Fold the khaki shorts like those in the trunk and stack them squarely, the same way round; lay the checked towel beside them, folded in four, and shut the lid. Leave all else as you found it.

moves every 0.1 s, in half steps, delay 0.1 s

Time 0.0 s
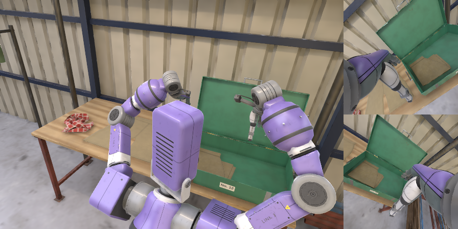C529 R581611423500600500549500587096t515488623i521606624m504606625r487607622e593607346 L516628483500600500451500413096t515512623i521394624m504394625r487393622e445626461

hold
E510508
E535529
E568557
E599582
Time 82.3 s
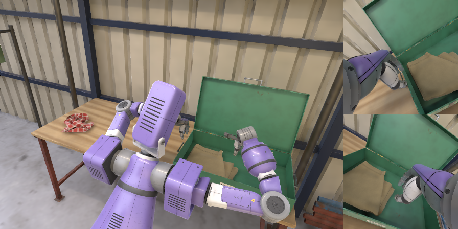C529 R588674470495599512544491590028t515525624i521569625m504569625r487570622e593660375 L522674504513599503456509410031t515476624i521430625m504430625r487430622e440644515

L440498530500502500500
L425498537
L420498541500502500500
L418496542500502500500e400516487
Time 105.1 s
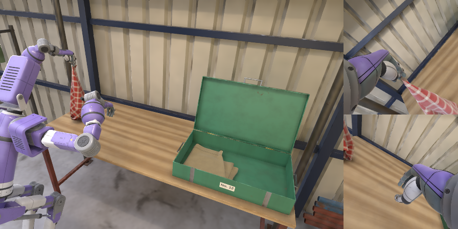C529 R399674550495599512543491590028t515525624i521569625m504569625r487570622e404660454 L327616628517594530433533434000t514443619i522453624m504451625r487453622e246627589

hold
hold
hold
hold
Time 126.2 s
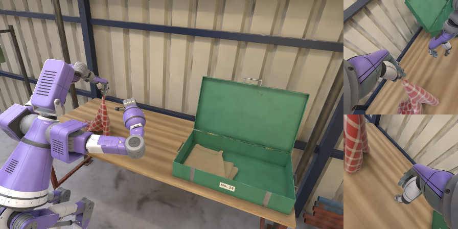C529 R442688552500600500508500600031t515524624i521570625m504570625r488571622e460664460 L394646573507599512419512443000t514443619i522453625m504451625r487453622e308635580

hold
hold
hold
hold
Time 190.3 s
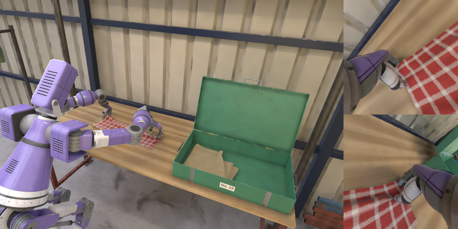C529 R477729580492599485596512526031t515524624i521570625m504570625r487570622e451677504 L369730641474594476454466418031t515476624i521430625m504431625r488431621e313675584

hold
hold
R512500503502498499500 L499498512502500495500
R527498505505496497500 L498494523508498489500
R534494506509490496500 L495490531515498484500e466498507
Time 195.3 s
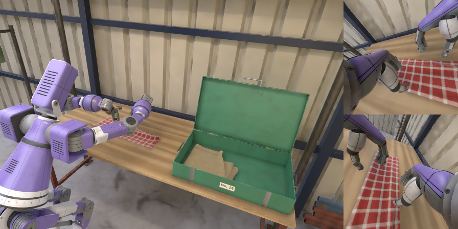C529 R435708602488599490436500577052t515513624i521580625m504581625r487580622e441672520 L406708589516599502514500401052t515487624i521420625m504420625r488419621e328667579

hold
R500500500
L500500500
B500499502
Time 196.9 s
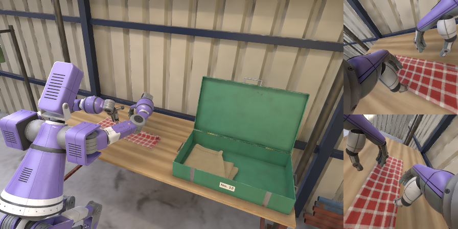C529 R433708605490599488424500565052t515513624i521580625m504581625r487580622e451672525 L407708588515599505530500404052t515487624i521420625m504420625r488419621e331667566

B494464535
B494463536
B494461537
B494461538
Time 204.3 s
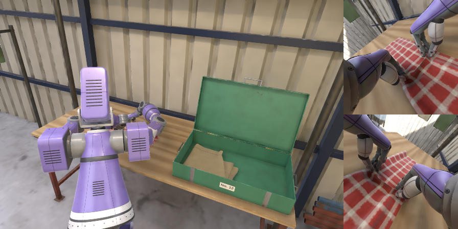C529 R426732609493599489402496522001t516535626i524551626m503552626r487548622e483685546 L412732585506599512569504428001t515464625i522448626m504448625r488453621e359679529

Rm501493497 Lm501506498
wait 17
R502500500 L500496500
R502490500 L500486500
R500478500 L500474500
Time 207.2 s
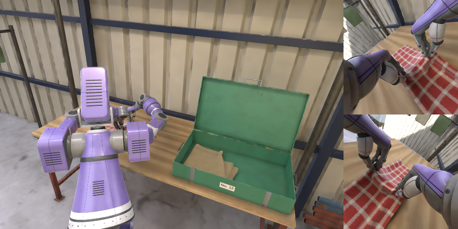C529 R426715610492599490403494522000t515536626i522550625m503551626r487548622e485678547 L412715585505599512569505428000t516463625i523448626m504449625r488453621e358670530

R500462500 L500462500502502502500
R500460500 L500462498
R500462500 L500462498e504468503
R500470500500500502500 L500470500e500462500
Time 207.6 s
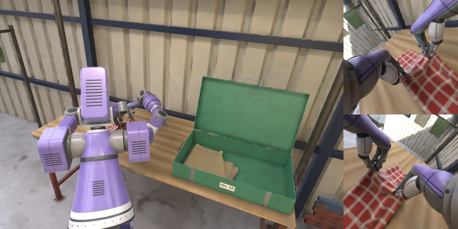C529 R426707610492599490403494522000t515536626i521549625m503551626r487547622e485675548 L412707585504599513568507427000t516463625i523448626m504449625r488453621e358666530

R500480500 L500480500e502472500
R500488502 L500488500e502486500
Le502496500
R500500500
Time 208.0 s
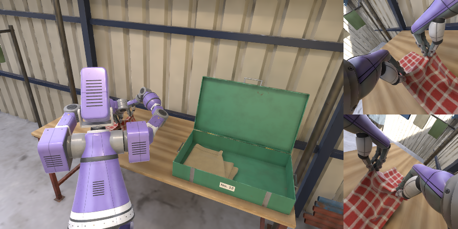C529 R426703610491599489403493522000t515536626i521549625m503551626r487547622e485673548 L412703585504599513568507427000t516463625i523448626m504449625r488453621e358660530

hold
hold
hold
hold
R502486500502502500500 L500486500
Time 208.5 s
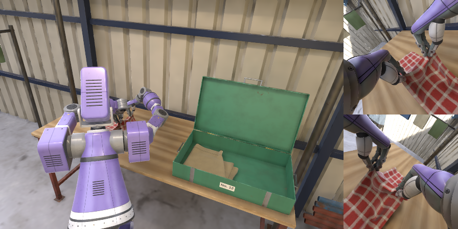C529 R426703610491599489403493522000t515536626i521549625m503551626r487547622e485673548 L412703585504599513568507427000t516463625i523448626m504449625r488453621e358660530

R502470500502504500500 L498470498502502502500e498468498
R502454500502506502500 L499454496e499452496
R504444501502506502500 L498446498502504502500e497450493
R506440501502508502500e502486500 L498440498502506502500e500444492
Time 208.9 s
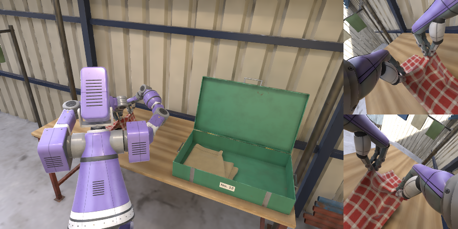C529 R426696610490599491403492525000t515536626i521549625m503551626r487547622e486670548 L412696585503599514567508426000t516463625i523448626m504449625r488453621e358654530

R506440499502508502500e508472500 L498440498502506502500e500446490
R506440499502508502500 L498438498502504502500e498458489
R508438500502508502500 L498440498502504502500e502462490
R509440498502508502500 L500440498502506502500e500466490
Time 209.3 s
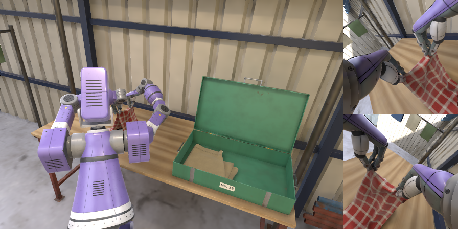C529 R428681609487599493405490531000t515536626i521549625m503551626r487547622e488663548 L412681584502599516564511424000t516463625i523448626m504449625r488453621e358641527

R509440496502508502500 L500440500502506502500
R511442496502510502500 L498440500502504502500
R511442496502510502500 L500442498502504502500
R511448494504512503500 L500448498502510502500
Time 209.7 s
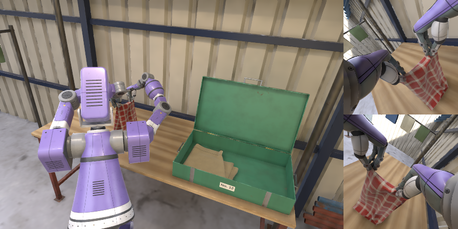C529 R429668608485599495408488537000t515536626i521549625m503551626r487547622e489658547 L412668584501599517561513422000t516463625i523447626m504449625r488453621e358635525

R511458494504516503500 L500458498502516502500
R511462494502518502500 L500462500502518502500
R514464493502520500500 L502466498502518502500
R516466491502520500500 L504466499502520502500
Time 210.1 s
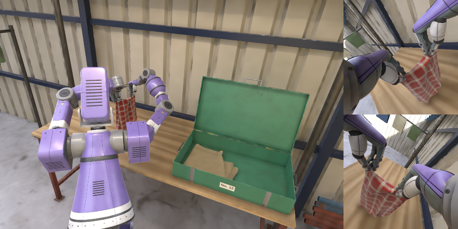C529 R431661607483598498412486546000t515536626i521549625m503551626r487547622e492656545 L412661584501598518552514416000t516463625i523447626m504449625r488453621e357633524

R519468490502520500500 L506466499502520500500e488482489
R519468486502520500500 L508466500502520500500
R522468484502522500500e530482484 L508468500502520500500
R524468485502520502500 L509468498502520500500
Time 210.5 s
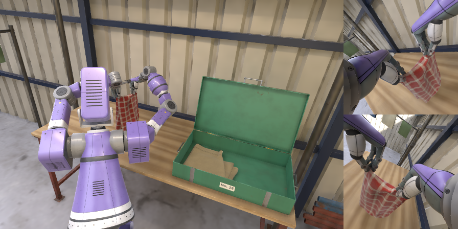C529 R435653604482598502420485559000t514536625i521549625m503551626r487547622e498653543 L414653584503598519539516409000t516463625i523447626m504449625r488453621e355629522

R524466483502520502500 L511468498502520500500e496500499
R525468481502520500500 L512468501502520500500
R527470479502520500500 L512470501502520500500
R527468477502520500500 L515468499502520502500
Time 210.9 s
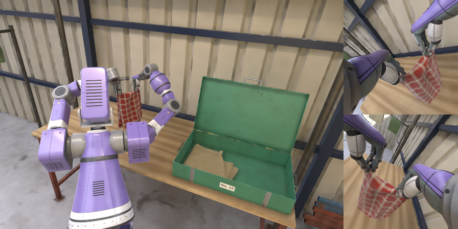C529 R441646600482598507432482571000t514536625i521549625m503551626r487547622e505650538 L417646584506598519523518404000t516463625i523448626m504449625r488453621e354628521

R528468475500520500500 L515468497502520502500
R530468476500520500500 L516468499502520500500
R530470476502518502500 L516468499502520500500
R532470476502518502500 L516470499502520500500
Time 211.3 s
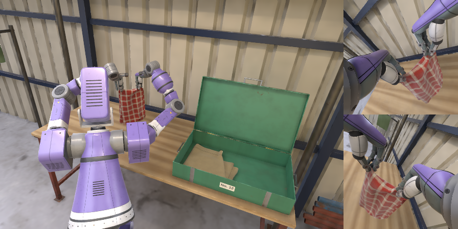C529 R446639595482598510442482579000t514536625i521549625m503551626r487547622e508648535 L420639584507598519510519402000t516463625i523448626m504449625r488453621e355627521

R530470476502518500500 L516472499502518500500
R525476481502516500500 L512478501502514500500
R517484487500510500500 L506484499502510500500
R509492494 L502492498500506500500
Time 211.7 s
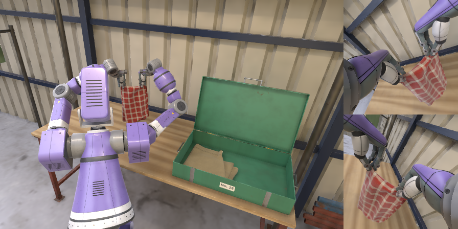C529 R452634590483598513453480586000t514536625i521549625m503551626r487547622e512646531 L423634583509598520497520402000t516463625i523447626m504449625r488453621e357625520

R504498499500502500500 L500498500
hold
hold
R500500500
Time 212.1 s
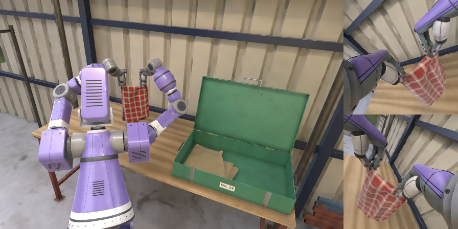C529 R453633590483598514454480586000t514536625i521549625m503551626r487547622e512646531 L424633583510598519495520402000t516462625i523447626m504449625r488453621e357625520

hold
hold
hold
hold
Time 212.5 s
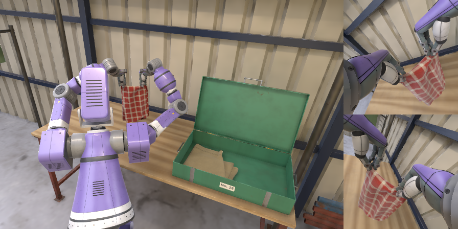C529 R453633590483598514454480586000t514536625i521549625m503551626r487547622e512645531 L423633583510598519495520402000t516462625i523447626m504449625r488453621e357625520

hold
hold
hold
hold
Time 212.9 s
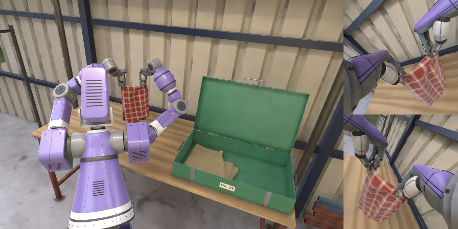C529 R453633590483598514454480586000t514536625i521549625m503551626r487547622e512645531 L423633583510598519495520402000t516462625i523447626m504449625r488453621e357625520

hold
hold
B500499500
B499497498
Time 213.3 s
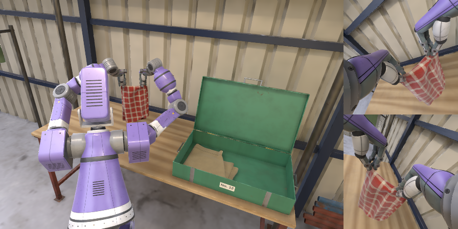C529 R453633590483598514454480586000t514536625i521549625m503551626r487547622e512645531 L423633583510598519495520402000t516462625i523447626m504449625r488453621e357625520

B497495496
B496492494
B495489492
B493486490
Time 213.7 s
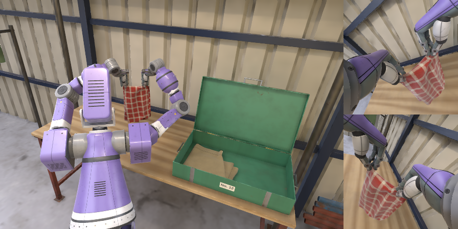C529 R459633589483598514455480587000t514536625i521549625m503551626r487547622e518645528 L429633583510598519494520402000t516462625i523447626m504449625r488453621e362625520

B492484488
B491481486
B489478484
B488476483
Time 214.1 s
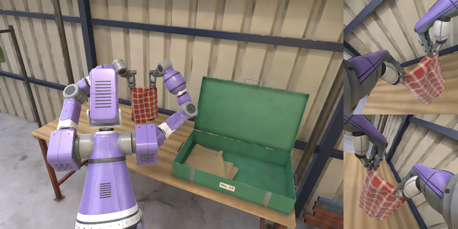C529 R471633585484598514458480589000t514536625i521549625m503551626r487547622e526645524 L441633580511598519490520402000t516462625i523447626m504449625r488453621e370625520

B487474481
B486473480
B485471478
B484469477
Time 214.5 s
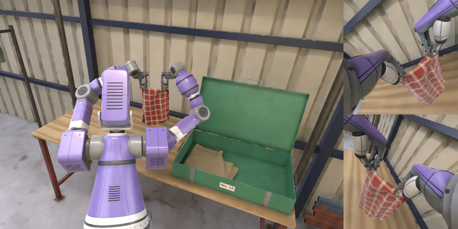C529 R495633578485598516464480591000t514536625i521549625m503551626r487547622e547645512 L465633575512598518484520403000t516462625i523447626m504449625r488453621e391625520

B484467475
B483465474
B482463473
B481462473
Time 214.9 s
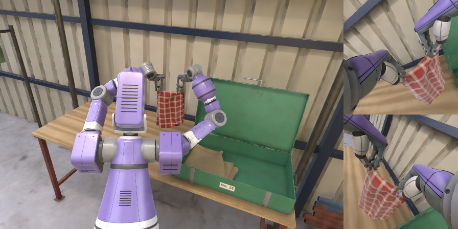C529 R518633569486598516471480593000t514536625i521549625m503551626r487547622e563645502 L488633568513598517478520405000t516462625i523447626m504449625r488453621e408625518

B480462472
B480462471
B480461471
Rt503523492 B480461471
